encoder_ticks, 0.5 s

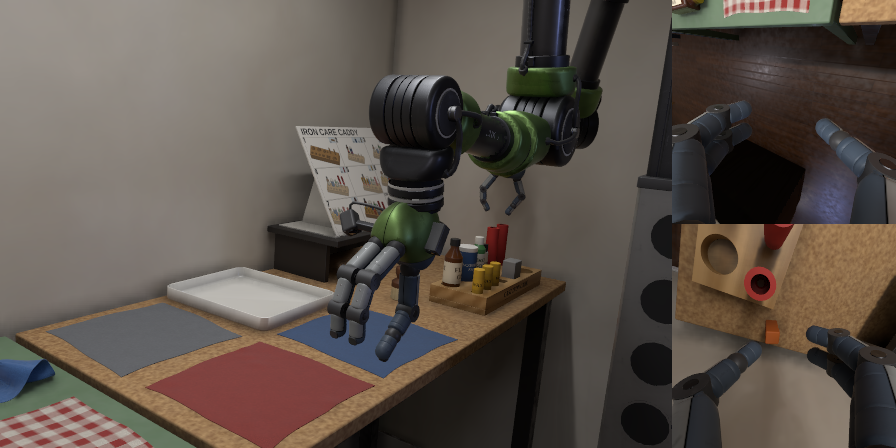R joints 41 11 84 -31 -106 -73, 387 -540 991, 12 5 -99, 89 43 13, 42, tips 0 -30 146, 12 29 147, -12 29 146. L joints 88 -16 115 0 -107 0, 94 552 1003, 2 52 -86, -3 -86 -52, 60, tips 0 39 145, 12 -38 146, -12 -38 146. Torso joints 845. Base. Camera -210 1039 1226, 58 -79 -19, -80 -60 6
2518,2176,3006,1694,837,1217,42,0,-30,146,12,29,147,-12,29,146,3048,1866,3352,2049,825,2049,60,0,39,145,12,-38,146,-12,-38,146,845,0,0,2048

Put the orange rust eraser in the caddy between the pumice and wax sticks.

2562,2275,2780,1747,902,1371,42,0,-30,146,12,29,147,-12,29,147,3048,1866,3352,2049,825,2049,61,0,40,145,12,-38,146,-12,-38,146,845,0,0,2048
